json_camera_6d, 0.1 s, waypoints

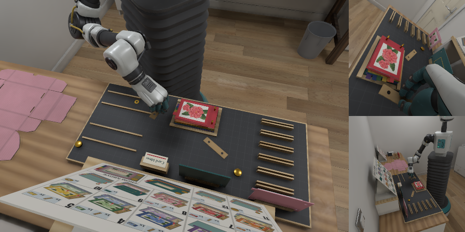R -54 -32 769, 4 55 83, 85 42 -32, 6, tips 15 35 124, 23 54 124, 6 58 126, -10 42 57, -22 41 52. Base. Camera 725, -3 -53 -85
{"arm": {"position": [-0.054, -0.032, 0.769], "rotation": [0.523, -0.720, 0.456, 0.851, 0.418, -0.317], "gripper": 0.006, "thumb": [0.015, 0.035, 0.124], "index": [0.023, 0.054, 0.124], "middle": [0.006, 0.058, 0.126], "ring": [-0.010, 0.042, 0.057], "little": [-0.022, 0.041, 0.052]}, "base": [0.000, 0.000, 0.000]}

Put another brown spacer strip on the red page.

{"arm": {"position": [-0.055, -0.032, 0.769], "rotation": [0.523, -0.720, 0.457, 0.852, 0.416, -0.318], "gripper": 0.000, "thumb": [0.015, 0.038, 0.123], "index": [0.024, 0.056, 0.125], "middle": [0.006, 0.055, 0.124], "ring": [-0.010, 0.041, 0.058], "little": [-0.021, 0.039, 0.053]}, "base": [0.028, 0.031, 0.140]}
